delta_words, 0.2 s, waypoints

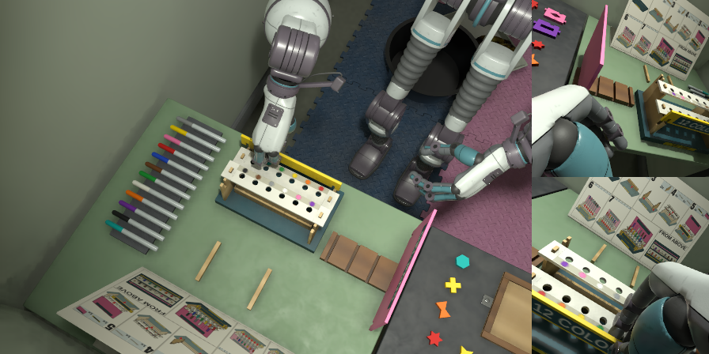R 12 1030 469, 2 100 2, -48 3 -87, 2, tips 21 45 153, 30 66 155, 6 67 154. L 337 1034 439, -71 52 47, 37 -30 88, 40, tips 21 -28 153, 30 -88 155, 6 -88 154. Camera 1147, -1 93 37, 100 1 0

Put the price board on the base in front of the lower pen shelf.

R left 1 down 1 near 1 tipaway 0 close 2t500509497i499492497m500496498 L left 1 down 1 near 1 tipaway 0 open 1t500501500i500500500m500500500
